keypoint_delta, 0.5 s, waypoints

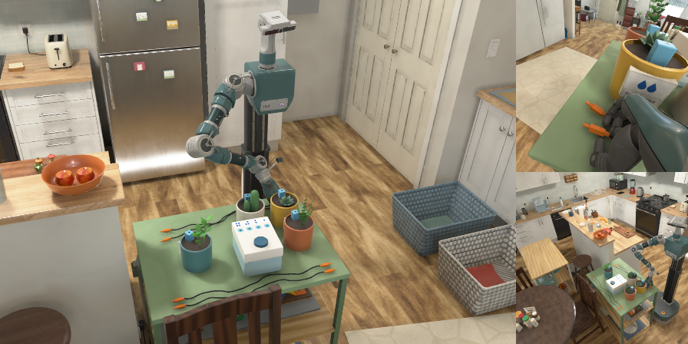R 144 1376 1894, 41 91 12, 31 -1 -95, 11, tips 17 29 106, 17 66 108, 6 43 74, -10 40 66, -22 39 59. Base. Camera 1374, 1 54 84, 100 -2 0

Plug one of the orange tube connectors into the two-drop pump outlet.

R500500499502501495498501509t500505500i501495500m500500501r500500500l500500500 B500500500
